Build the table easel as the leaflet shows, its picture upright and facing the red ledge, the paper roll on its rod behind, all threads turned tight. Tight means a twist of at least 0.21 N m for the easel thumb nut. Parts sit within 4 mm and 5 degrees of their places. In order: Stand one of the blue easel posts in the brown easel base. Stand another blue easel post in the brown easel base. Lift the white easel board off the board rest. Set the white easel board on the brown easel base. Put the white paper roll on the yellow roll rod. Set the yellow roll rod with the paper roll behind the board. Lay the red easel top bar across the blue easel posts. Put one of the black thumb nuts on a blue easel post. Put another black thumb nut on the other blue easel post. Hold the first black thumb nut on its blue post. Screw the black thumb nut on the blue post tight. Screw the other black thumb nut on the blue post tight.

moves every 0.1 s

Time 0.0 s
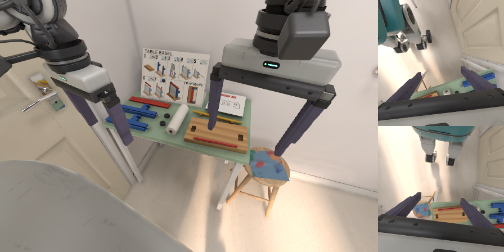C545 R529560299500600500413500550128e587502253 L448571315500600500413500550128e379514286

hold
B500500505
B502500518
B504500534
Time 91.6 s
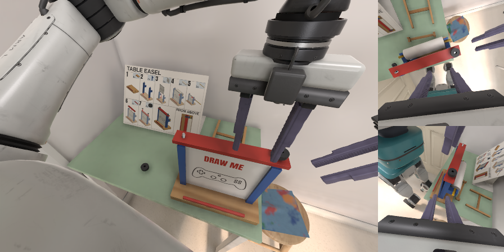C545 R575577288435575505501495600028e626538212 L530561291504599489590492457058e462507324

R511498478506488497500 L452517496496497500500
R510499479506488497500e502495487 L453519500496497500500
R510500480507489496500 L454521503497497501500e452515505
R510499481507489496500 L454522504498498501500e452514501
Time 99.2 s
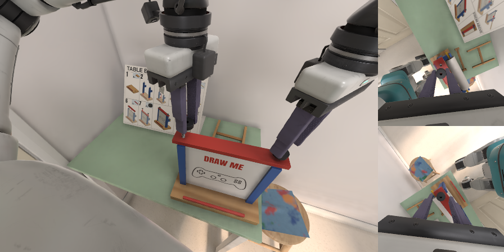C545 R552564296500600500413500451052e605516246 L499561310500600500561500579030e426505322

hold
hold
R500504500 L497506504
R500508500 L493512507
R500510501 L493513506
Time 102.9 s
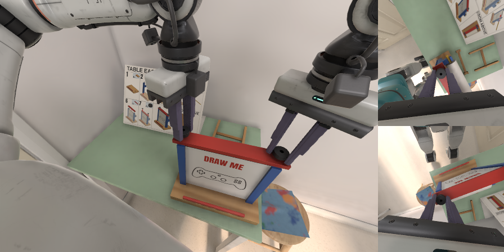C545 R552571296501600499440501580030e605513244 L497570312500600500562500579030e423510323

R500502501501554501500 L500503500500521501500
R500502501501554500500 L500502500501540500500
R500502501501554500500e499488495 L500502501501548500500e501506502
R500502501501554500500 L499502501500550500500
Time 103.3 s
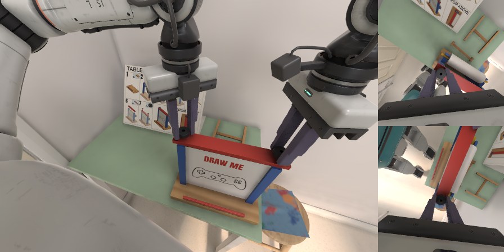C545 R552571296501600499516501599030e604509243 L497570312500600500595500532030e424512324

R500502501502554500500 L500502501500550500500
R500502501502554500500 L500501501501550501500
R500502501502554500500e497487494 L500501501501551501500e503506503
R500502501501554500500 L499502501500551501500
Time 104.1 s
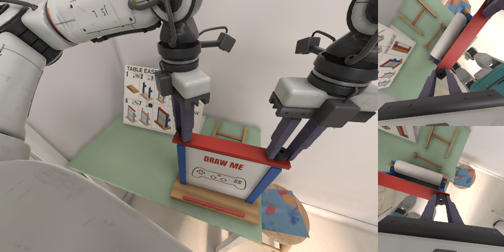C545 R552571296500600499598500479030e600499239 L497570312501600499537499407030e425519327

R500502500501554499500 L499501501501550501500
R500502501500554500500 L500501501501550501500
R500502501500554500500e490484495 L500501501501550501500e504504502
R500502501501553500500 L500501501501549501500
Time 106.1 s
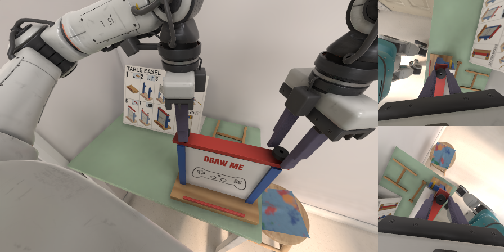C545 R552571296500600500520500402046e594489236 L497571312500600499503501600030e427526329

R500500500500447500500e509513505 L499500501501502501500
R500500500500446500500 L500500500501497501500e501494499
R500500500500446500500 L500500500501477500500
R500501500500446500500 L500500500501456500500
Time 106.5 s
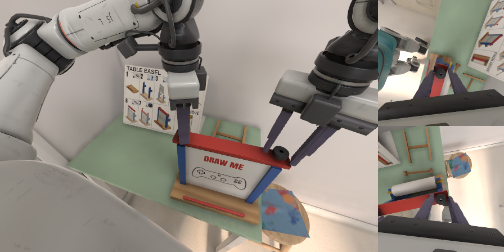C545 R552571296500600500585500448046e598495238 L497571312500600500480500598046e427525329

R500500500500446500500 L500500500500446500500
R500500500499447500500e506511504 L501500500500445500500e498491498
R500500500499447500500 L500500500500445500500
R500500500500446500500 L500500500500445500500
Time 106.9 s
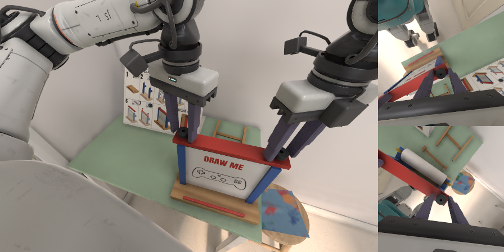C545 R552571296501600500596500527046e601501240 L497571312500600500414500551046e426522328

R500501500500446500500 L500500500500445500500e497491497
R500501500500446500500 L500500500500445500500
R500500500500447500500 L500500500500445500500
R500500500499447500500e503509503 L500500500500445500500
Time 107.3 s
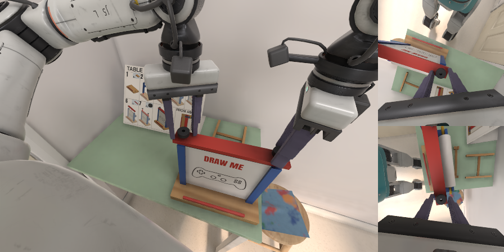C545 R552571296501600500547499588046e604507242 L497571312499600500405499470046e425518327

R500500500499446500500 L500500500500446500500
R500500500499446500500 L500500500501446499500e496491496
R500500500500446500500 L500500500501445500500
R500500500500446500500 L500499500500445500500
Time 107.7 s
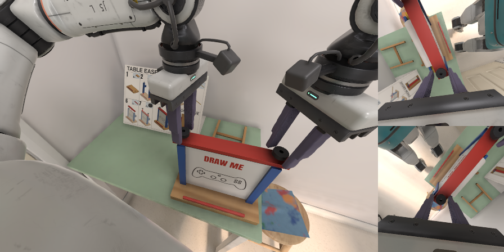C545 R552571296501600500467500594046e605511243 L497571312499600500458500409046e424515325

R500500500500447500500e502509503 L500500500500445499500e497490495
R500500500499447500460 L500500500500445499500
R500500500499446500460 L500500500500445500500
R500501500500450500460 L500500500500445500500
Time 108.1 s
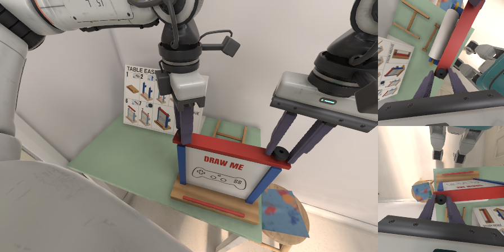C545 R552571296500600500409500541031e605516245 L497571312500600500539500408046e423511324

R500501500500469500466 L500500500500445500500e498489495
R500501500500489500500 L500500500500446500500
L500500500501446500500
R500501500500504500500 L500500500500445500500
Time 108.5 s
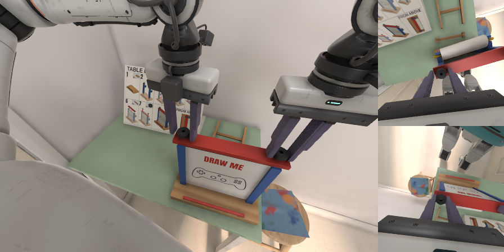C545 R552571296500600500403500525031e606518245 L497571312500600500594500466046e423507322

R500501500500523500500e499493498 L500500500500445500500e499489494
R500501500500543500500 L500500500500445500460
R500501500500553500500 L500500500501445500460
R500501500500554500500 L500500500500449500460
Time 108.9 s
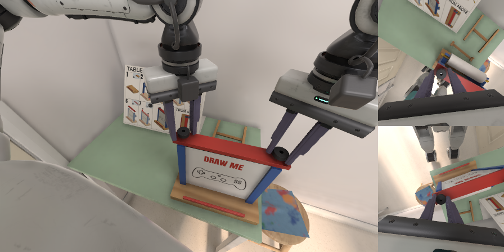C545 R552571296501600500437501578031e605514244 L497571312500600500588500547032e422503319

R500501500500554500500e498489496 L500500500500469500460e500492495
R500501501501554500500 L500500500500489500490
R500501501501554500500 L500500500500498500490
R500501501501554500500 L500500501500504500490
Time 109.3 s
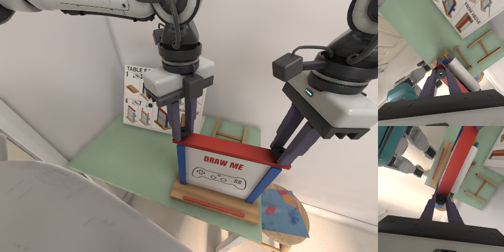C545 R552571296501600499514501599031e604510243 L497571312500600500578500562030e422500318

R500501501501553500500e498488495 L500500500500524500500
R500501500501553500500 L500500500500544500500
R500501500502554500500 L500500500500553500500
R500501501501554499500 L500500501500554500500
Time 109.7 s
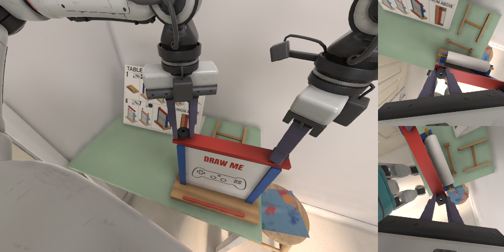C545 R552571296500600499581500558031e603505241 L497571312500600500600499502030e422504320

R500501501501554499500e495486495 L500500500500555501500e502508505
R500501500501550499500 L500500500500551501500
R500501500501531500500 L499500500500532501500
R501501500500511500500
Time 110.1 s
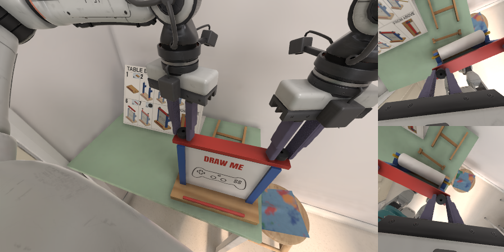C545 R552571296500600500600500504031e601500240 L497571312501600500584499446030e422508322

hold
R500501500
hold
R500501500500514500500 L500500501501515501500
R500501500500536500500 L500500501501537501500
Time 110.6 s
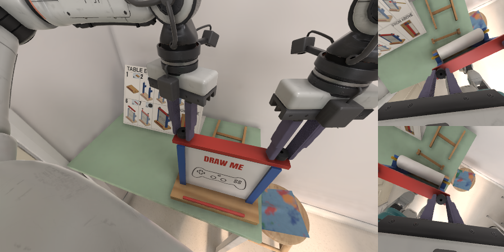C545 R552571296500600500600500494031e601500239 L497571312501600500579499438030e422509322

R500501500500549499500e492486496 L500500501501551501500e504505503
R500501500500553499500 L499500501501554501500
R500501500501554500500 L499500500501555501500
R500501501501554500500 L499500501501555501500
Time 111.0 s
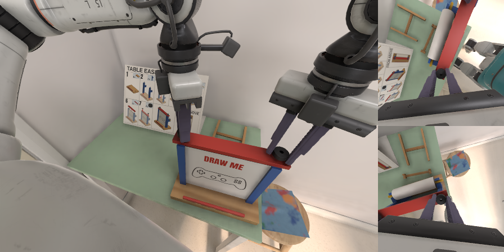C545 R552571296500600500567499426031e598494237 L497571312501600499511499401030e423512324

R500501501500553500500e488484495 L500500501501555501500e504505503
R500501501501553500500 L500500501501555501500
R500501500501554500500 L500500501501555500500
R500501500501554500500 L500500501501555500500
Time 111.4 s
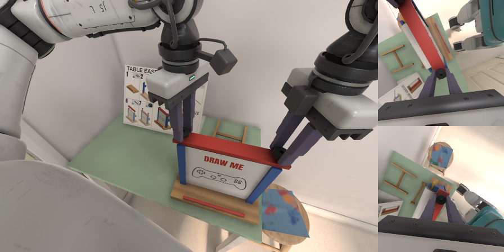C545 R552571296500600499492499400031e592487235 L497571312500600499434500425030e424516326

R500501501501554500500 L500500500501555500500e503505502
R500501501500554499515 L500500500501555500500
R500500501500539499500 L500500501501555500500
R500499500501517500500 L500500501500555501500e503506503
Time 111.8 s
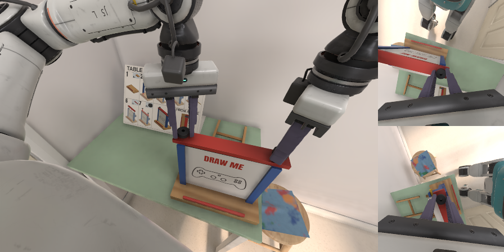C545 R552571296500600499428500431031e586482234 L497571312501600500400501499030e425519327

R500499500501504500500 L500500500501555501500
L500500500501555501500
R500500500500485500500 L499500500501555501500
R500500500500463500500 L499500501501555501500e504505502
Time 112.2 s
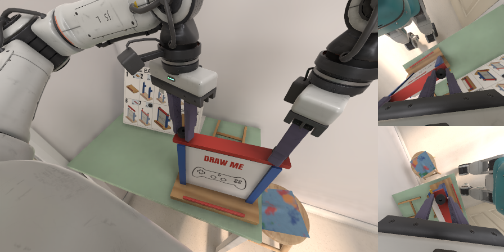C545 R552571296500600500431500428046e587482233 L497571312501600500432501573030e426523328

R500501500500450500500 L500500500501555501500
R500500500500447500500 L500500500501554501516
R500500500500447500500 L499500501501540501500
R500500500500447500500e511513505 L500499501501518501500
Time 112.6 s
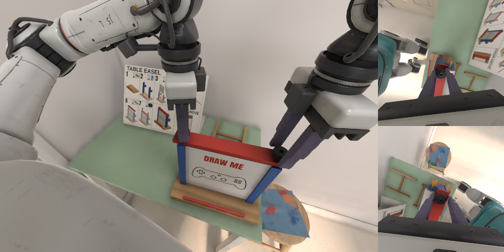C545 R552571296500600500502500400046e594488235 L497571312501600499499501600030e427526329

R500500500500446500500
R500500500500446500500
R500501500500446500500 L500500500501486500500e499495499
R500500501500446500500 L500500500500463500500
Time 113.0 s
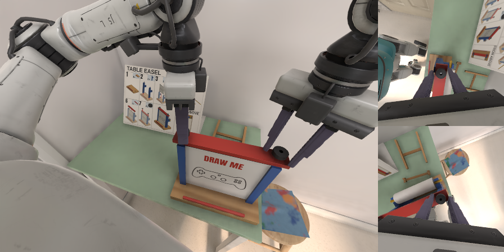C545 R552571296500600500575500433046e598495237 L497571312500600500495500600046e427526329

R500500500500447500500 L499500500500449500500
R500500500499447500500 L500500500500446500500e497491497
R500500500499446500500e504511504 L500500499500445500500
R500500500500446500500 L500500500500445500500
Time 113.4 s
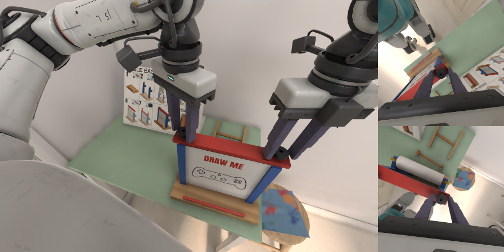C545 R552571296501600499600500509046e601501240 L497571312500600500425500566046e426522328

R500500500500446500500 L500500500500445500500
R500501500500447500500 L500500500500445500500e497491497
R500500500500447500500 L500500500500445500500
R500500500499446500500 L500500500500445499500
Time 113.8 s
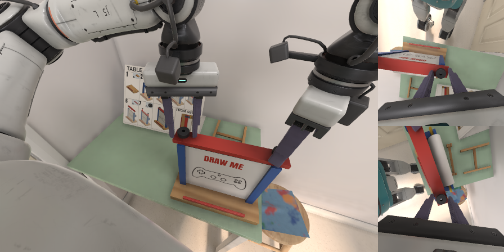C545 R552571296501600500562499578046e603506241 L497571312499600500401499489046e425518327

R500500500499446500500e502510504 L500500500500445499500
R500500500500446500500 L500500500500445500500e497490496
R500500500500446500500 L500500500500445500500
R500501500499447500500 L500500500500446500500
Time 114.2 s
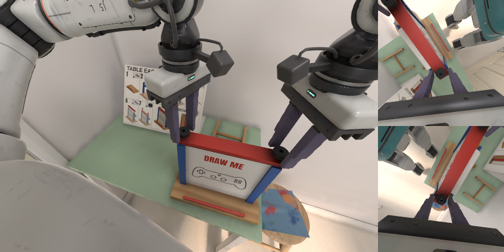C545 R552571296501600500485500599046e605511243 L497571312500600500442500419046e424515325

R500500500499447500500 L500500500500446500500
R500500500500446500460e501507502 L500500500500445500500e498490496
R500500500500446500460 L500500500501445500500
R500500500500447500460 L500500500501445500500
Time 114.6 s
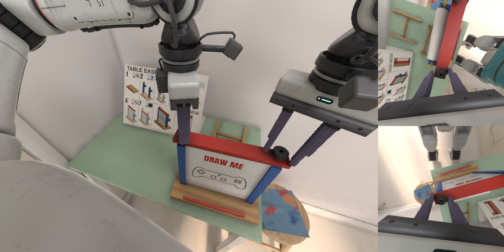C545 R552571296501600500418500557046e605515244 L497571312500600500521500402046e423511324

R500500500499461500500 L500500500500445500500e498490496
R500500500499482500500 L500499500500445500500
R499500500500496500468 L500500500500446500500
L500500500500446500500e498491495
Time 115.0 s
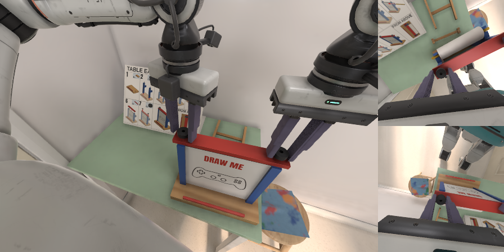C545 R552571296500600500403501524031e605517245 L497571312500600500586500450046e423508322

R500500500500514500500 L500500500501445500500
R500500500500536500500 L500500500501445500460
R500500500501550500500e500490496 L500500500500445500460e498489494
R500500500501553500500 L500500500500445499460
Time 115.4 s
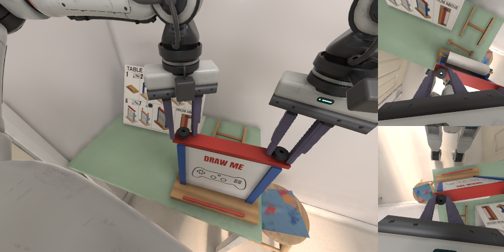C545 R552571296501600499424501565031e605515245 L497571312500600500595500530041e422503319

R500500500501554500500 L500500500500460500460
R500500501501554500500 L500500500500482500500
R500500501501554501500e499489495
R500500501501554500500
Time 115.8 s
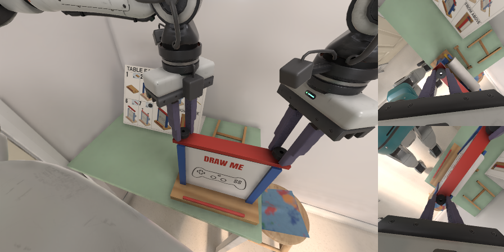C545 R552571296501600499495501600031e604511243 L497571312500600500578500563030e422501318

R500500500501554500500 L500500500500515500500
R500500500501554500500 L500500500500537500500
R500500500501554499500e497487494 L500500500500551500500e500508505
R500500501501554499500 L500500500500555500500
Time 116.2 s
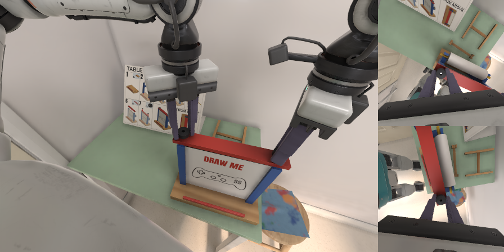C545 R552571296500600499569501572031e603506242 L497571312500600500598500521030e422504320

R500500501501554499500 L500500500500555500500
R501500500501553499500e495486494 L500500500500555501500
R500500500501553499500 L500500500500555501500e502507504
R500500500501554499500 L499500500500555501500
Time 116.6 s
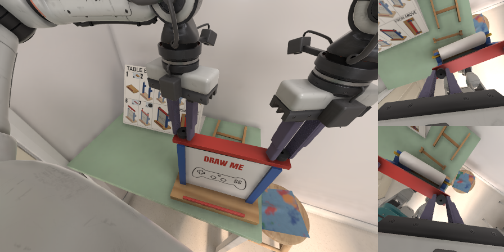C545 R552571296500600499600500499031e601500239 L497571312500600500581500441030e423508322

R500500500501554499500 L499500501500555500500
R500500500500554500500 L500500501501555500500
R500500500500554500500 L500500500501554500500e503506503
R500500500501554500500 L500500500501555500500
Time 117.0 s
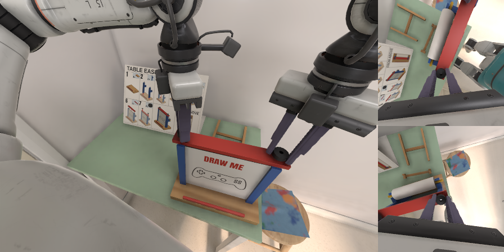C545 R552571296501600499567499426031e598495238 L497571312500600499511499401030e423512324

R500500500501554500500e489483494 L500500501501555500500
R500500501501553500500 L500500501501555501500
R500500501501553500500 L500500501501555500500e503507503
R500500501501554500500 L500500500500555500500
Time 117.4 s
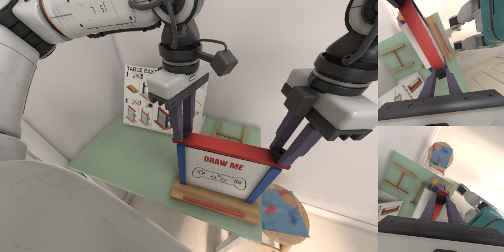C545 R552571296500600499493499400031e593488235 L497571312500600500434500425030e424516326

R500500501501554499500 L500500500500555500500e502506502
R500500501501553499515 L500500500500555500500
R500500501501540499500 L500500500500555501500
R500499500501518500500 L500500500500555501500e503506503
